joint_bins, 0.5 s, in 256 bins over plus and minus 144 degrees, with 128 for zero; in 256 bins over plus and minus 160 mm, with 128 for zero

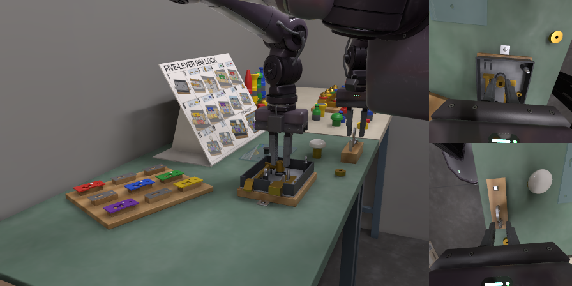R joints 117 66 -133 122 -70 0 -151, 380 -296 912, -1 1 -100, 92 38 0, 22. L joints 102 17 -113 113 -68 3 116, 371 32 906, -1 1 -100, -93 -37 0, 19. Torso joints 746. Base. Camera -214 708 1208, 74 -61 -28, -64 -77 -2

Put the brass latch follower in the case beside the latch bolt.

128 128 128 128 128 128 128 52 127 128 127 128 129 127 127 0 128 128 128 128
